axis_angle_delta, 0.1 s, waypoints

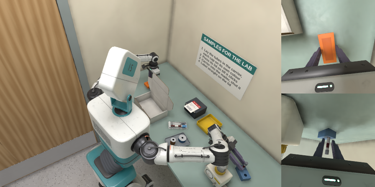R 503 -553 57, 6 -86 -50, 100 7 0, 30. L 609 332 43, 0 0 -100, 18 98 0, 59. Base. Camera -288 -570 1196, 45 54 -71, 76 -65 0

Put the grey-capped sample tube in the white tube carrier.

right position: 0.0 0.1 -0.1; rotation: 0.07 0.66 0.75 0.2; gripper: 1.1
left position: 0.0 0.0 0.0; rotation: 0.06 0.19 -0.98 0.2; gripper: 4.8
base: 0.0 0.0 0.0
